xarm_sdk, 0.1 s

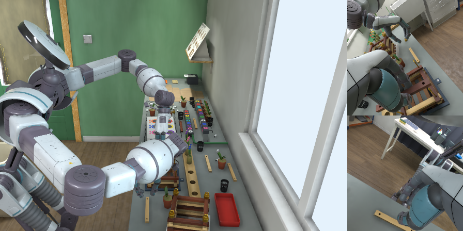R 558 -257 133, 0 0 -100, -100 0 0, 27, tips 21 34 153, 34 82 155, 9 81 154. L 618 64 177, 1 0 -100, 0 100 0, 10, tips 21 -41 153, 34 -71 155, 8 -72 154. Base. Camera 594 -1276 976, 6 90 -42, 100 -5 3
right.set_servo_cartesian([557.9, -257.1, 133.4, -179.9, 0.0, -90.0])
right.set_gripper_position(190)
right.move_thumb(21.0, 34.3, 153.4)
right.move_index(34.0, 81.6, 154.7)
right.move_middle(9.1, 81.0, 154.4)
left.set_servo_cartesian([617.9, 63.8, 177.0, -179.9, 0.3, 179.8])
left.set_gripper_position(73)
left.move_thumb(21.3, -41.3, 152.9)
left.move_index(34.2, -71.4, 154.8)
left.move_middle(8.4, -72.4, 154.1)
base.move(0.0, 0.0, 0.0)

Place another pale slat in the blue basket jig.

right.set_servo_cartesian([557.8, -257.3, 133.1, -179.9, 0.0, -90.0])
right.set_gripper_position(196)
right.move_thumb(21.2, 33.8, 153.4)
right.move_index(34.0, 82.3, 154.7)
right.move_middle(9.0, 81.7, 154.4)
left.set_servo_cartesian([617.6, 64.3, 175.9, -180.0, 0.1, 180.0])
left.set_gripper_position(0)
left.move_thumb(24.2, -64.5, 144.5)
left.move_index(31.7, -59.9, 150.7)
left.move_middle(8.0, -62.4, 149.5)
base.move(-0.1, 0.2, 0.0)
